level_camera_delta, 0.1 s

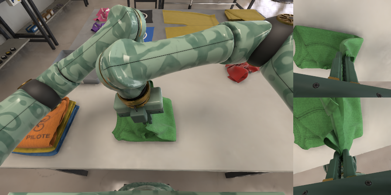R 2 350 171, 20 98 0, 98 -20 0, 6. L -1 348 314, 22 97 -1, 97 -22 1, 4. Base. Head 0 54. Camera 516, 0 81 59, 100 0 0

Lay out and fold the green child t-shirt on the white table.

R484510499501500497502 L483511500500500495497 B500500500
